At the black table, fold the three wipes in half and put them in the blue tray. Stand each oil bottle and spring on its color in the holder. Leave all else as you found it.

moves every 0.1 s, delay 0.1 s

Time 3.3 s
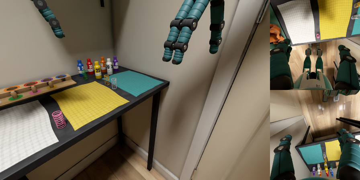C528 R534512317499600500417500444126t500425646i512574647m488574647e602425304 L444504312500600500583500556126t500575645i512426647m488426647e406448249 E466528

hold
E510500
E535500
E568500
E598500
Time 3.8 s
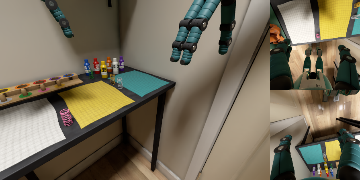C528 R538512315499600500414500448126t500425646i512574647m488574647e605425299 L448504315500600500585500552126t500575645i512426647m488426647e407448253 E471528

E614500
E612500
E591500
E557500
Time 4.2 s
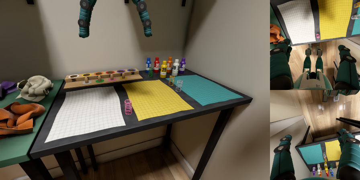C528 R569509289500600501400500492126t500425646i512574647m488574647e622422244 L489501329500600500600500508126t500575645i512426647m488426647e424445291 E497528

hold
hold
hold
hold
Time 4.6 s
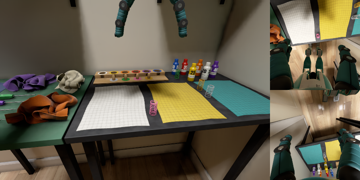C528 R581511275500600501400500509126t500425646i512574647m488574647e626424222 L508503328500600500600500492126t500575645i512426647m488426647e439447302 E506528

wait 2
E502500
E518496
E548490
E581484
E606479
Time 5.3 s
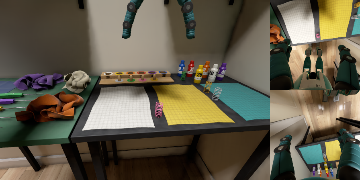C528 R584510272500600501401500514126t500425646i512574647m488574647e626423217 L515502329500600500599500486126t500575645i512426647m488426647e444446307 E508528

E616477
E608479
E582484
hold
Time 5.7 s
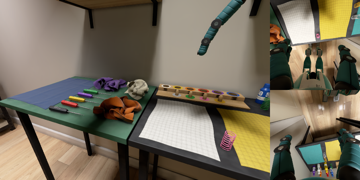C522 R594514232500600501416500554126t500425646i512574647m488574647e608427164 L554505313500600500584500446126t500575645i512426647m488426647e481449322 E536522

hold
hold
hold
hold
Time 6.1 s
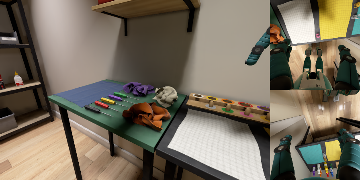C520 R595517213500600501430500571126t500425646i512574647m488574647e595430144 L574508301500600500571500429126t500575645i512426647m488426647e504452326 E546520

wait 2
E500494
E500474
E500446
E500427
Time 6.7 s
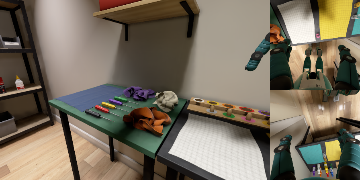C518 R595518213500600501430500571126t500425646i512574647m488574647e595431144 L574509300500600500570500429126t500575645i512426647m488426647e505453326 E546517

E500428
E500450
hold
hold
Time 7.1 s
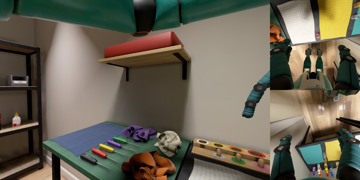C501 R593521209500600501431500572126t500425646i512574647m488574647e592434140 L573512297500600500569500428126t500575645i512426647m488426647e504456323 E546501

hold
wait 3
E498500
E484500
E457500
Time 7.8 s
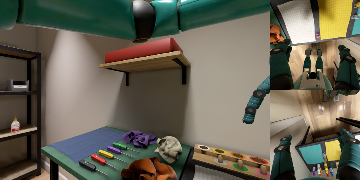C499 R593522210500600501431500572126t500425646i512574647m488574647e592435140 L573513297500600500570500428126t500575645i512426647m488426647e503457323 E546500

E423500
E392500
E369500
E357500
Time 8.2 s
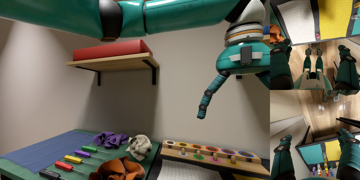C500 R594522230500600501417500555126t500425646i512574647m488574647e608435162 L555513311500600500584500445126t500575645i512426647m488426647e482457322 E530500

E359500
E374500
E401500
E436500
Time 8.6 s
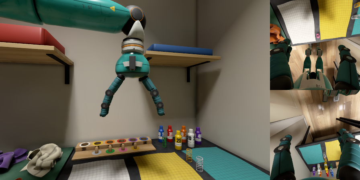C500 R578526284500600501400500499126t500425646i512574647m488574647e627439236 L500517330500600500600500501126t500575645i512426647m488426647e434461298 E499500

hold
hold
hold
hold
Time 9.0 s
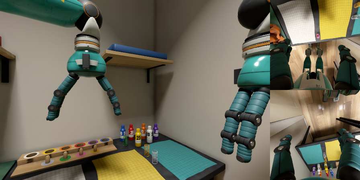C500 R556518303500600501404500470126t500425646i512574647m488574647e618431271 L469510325500600500595500530126t500575645i512426647m488426647e414454274 E483500

hold
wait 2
B501503500
B503509500
B505517500
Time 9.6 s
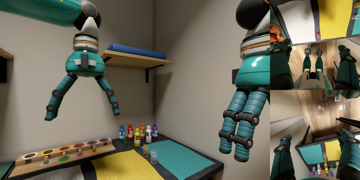C500 R555518304499600501405500470126t500425646i512574647m488574647e617431272 L468509324500600500595500531126t500575645i512426647m488426647e413454274 E483500

B507524500
B508529500
B509531499
B510531499
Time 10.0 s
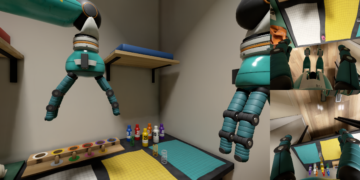C500 R557521304500600501405500470126t500425646i512574647m488574647e618434272 L470512325500600500595500530126t500575645i512426647m488426647e415456275 E483500

B509529500
B507524500
B505518500
B503511500
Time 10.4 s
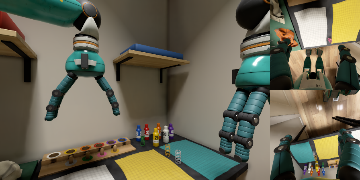C500 R556522304500600501404500471126t500425646i512574647m488574647e619435272 L469514326500600500595500530126t500575645i512426647m488426647e415458275 E483500

hold
hold
hold
hold
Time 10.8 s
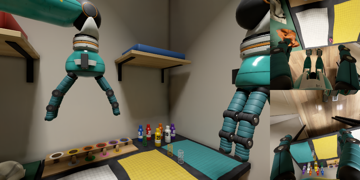C500 R555520303500600501404500471126t500425646i512574647m488574647e616433271 L468512324500600500595500530126t500575645i512426647m488426647e413455274 E483500

hold
hold
E512500
E532500
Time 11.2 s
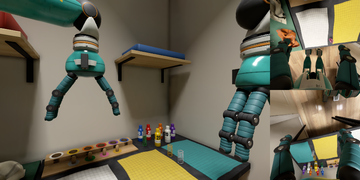C500 R555520303500600501404500471126t500425646i512574647m488574647e617433271 L468512324500600500595500530126t500575645i512426647m488426647e413456274 E483500

E547500
E544500
hold
hold
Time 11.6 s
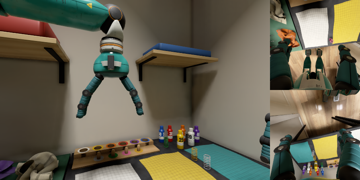C500 R569526296500600501401500485126t500425646i512574647m488574647e625439255 L486517331500600500599500515126t500575645i512426647m488426647e424461289 E493500

hold
hold
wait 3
L499501500500498500500t500492500i500509500m500509500
L498503499500495500500t500488500i500512500m500512500
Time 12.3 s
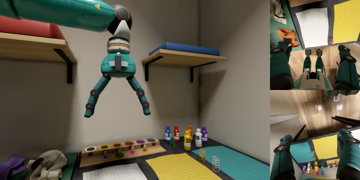C500 R571526293500600501401500490126t500425646i512574647m488574647e626439249 L490517331500600500599500511126t500575645i512426647m488426647e427461293 E494500

L497504499500493500500t500489500i500511500m500511500
L497504499500491500500t500491500i500511500m500511500
L496505499500490500500t500493500i500511500m500511500
L495506499500489500500t500494500i500511500m500511500
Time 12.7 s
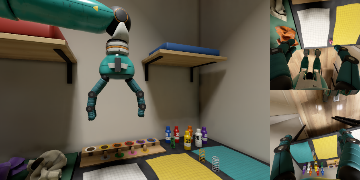C500 R571526293500600501401500490126t500425646i512574647m488574647e626439249 L489519331500600500598500520105t500562646i512440647m488440647e426462292 E494500

L495507499500488500500t500494500i500511500m500511500
L495507499500487500500t500494500i500511500m500511500
L495507499500485500500t500493500i500511500m500511500
L495508499500485500500t500492500i500511500m500511500
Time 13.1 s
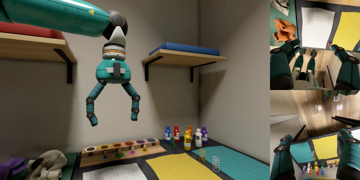C500 R571526293500600501401500490126t500425646i512574647m488574647e626439249 L487522330500600500593500538084t500555646i512453647m488453647e423463292 E494500

L494509498500484500500t500491500i500505500m500505500
L493509498500483500500t500491500i500505500m500505500
L493509498500483500500t500491500i500504500m500504500
L494509498500483500500t500491500
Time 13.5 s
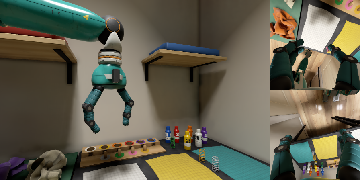C500 R571526293500600501401500490126t500425646i512574647m488574647e626439249 L484526330500600500580500559065t500545646i512462647m488462647e421464292 E494500

L493509499500482500500t500497499i500504499m500504499
L493510499500482500500t500488498i500512498m500512498
L493510498500482500500t500496499i500503499m500503499
L493510498500482500500t500499500i500498500m500498500
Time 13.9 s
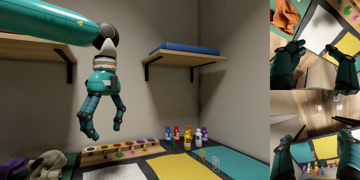C500 R571526293500600501401500490126t500425646i512574647m488574647e626439249 L481530329500600500562500579051t500536645i512468646m488468646e418466291 E494500

L493510498500482500500
L493510498500482500500i500496501m500496501
L493509498500482500500
L493509498500482500500
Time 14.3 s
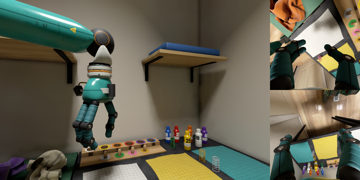C500 R571526293500600501401500490126t500425646i512574647m488574647e626439249 L478534328500600500538500593051t500535645i512467646m488467646e415467290 E494500

L493509498500482500500e495500498
L494509498500483499500e495500498
L494508499500484499500
L494509499499485500500
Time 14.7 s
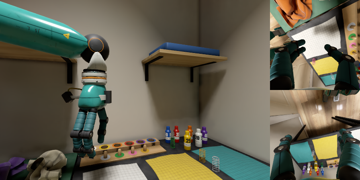C500 R571526293500600501401500490126t500425646i512574647m488574647e626439249 L476538327500600500512500599052t500535645i512466647m488466647e412468289 E494500

L494508498499486500500
L495507498500486500500
L495506499500487500500
L496506499500489500500
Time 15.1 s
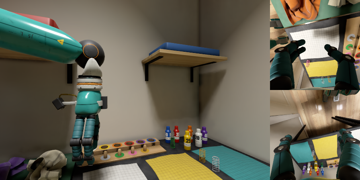C500 R571526293500600501401500490126t500425646i512574647m488574647e626439249 L473542326500600500489500599052t500535645i512466647m488466647e410469288 E494500

L496506499500490500500
L497505499500491500500
L497504500500493500500
L498503500500494500500
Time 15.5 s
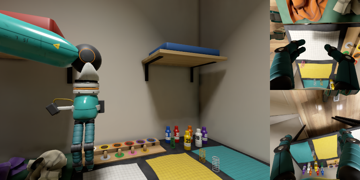C500 R571526293500600501401500490126t500425646i512574647m488574647e626439249 L471544326500600500474500596052t500535645i512466647m488466647e409470288 E494500

hold
hold
hold
L499500500
R501500502500502500500
